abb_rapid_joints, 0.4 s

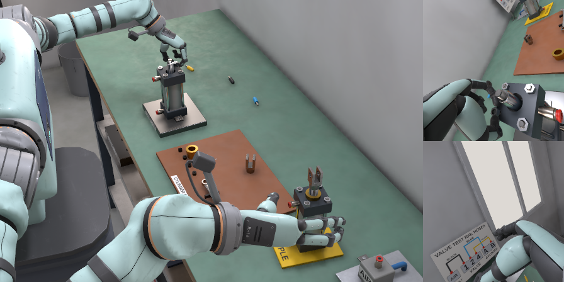R joints -26 77 43 129 70 -52 124, 409 -418 491, 72 57 -39, 63 -77 4, 81, tips 13 -10 103, 18 89 104, 3 90 105. L joints 3 60 8 78 104 -76 -23, 407 540 166, 1 0 -100, -91 42 -1, 4, tips 9 -27 91, 23 -48 91, 6 -38 59. Torso joints 426. Base. Camera 161 -938 1066, 18 76 -62, 97 -25 -3
T_ROB_R: MoveAbsJ [-25.8,77.2,42.6,129.4,69.7,-51.8,123.9], vmax, fine, tool0;
T_ROB_R: g_MoveTo 80.6;
T_ROB_R: Set_thumb [12.6,-10.3,103.3];
T_ROB_R: Set_index [17.8,89.0,104.3];
T_ROB_R: Set_middle [3.4,89.6,105.3];
T_ROB_L: MoveAbsJ [2.6,59.6,8.1,78.3,104.0,-75.6,-22.6], vmax, fine, tool0;
T_ROB_L: g_MoveTo 3.6;
T_ROB_L: Set_thumb [8.7,-26.7,91.1];
T_ROB_L: Set_index [23.3,-47.5,91.2];
T_ROB_L: Set_middle [5.7,-38.2,58.5];
Set_torso [426.4];
Set_base [0.0,0.0,0.0];

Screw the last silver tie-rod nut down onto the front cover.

T_ROB_L: MoveAbsJ [2.7,59.7,8.0,78.3,103.9,-75.6,-22.5], vmax, fine, tool0;
T_ROB_L: g_MoveTo 8.3;
T_ROB_L: Set_thumb [17.7,-23.9,90.2];
T_ROB_L: Set_index [14.9,-52.0,91.0];
T_ROB_L: Set_middle [5.7,-38.2,58.6];
